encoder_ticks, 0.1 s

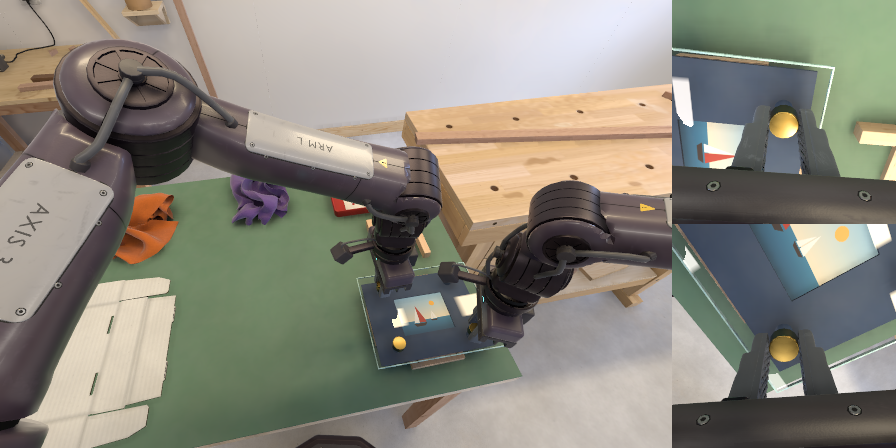R joints 110 59 -125 128 -70 -3 -103, 356 -237 58, 0 0 -100, 98 -21 0, 22. L joints 104 -6 -117 85 -63 16 104, 437 -77 58, 0 1 -100, 97 23 0, 21. Torso joints 717. Base. Head 2 50. Camera 133 1 604, 64 2 -77, 4 -100 0
3298,2723,622,3509,1255,2010,881,22,3227,1985,720,3012,1327,2226,3232,21,717,0,0,2048,2072,2617

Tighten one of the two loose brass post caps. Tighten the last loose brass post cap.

3269,2729,656,3507,1239,2004,1218,0,3268,1963,670,3022,1387,2270,2928,0,718,0,0,2048,2071,2617
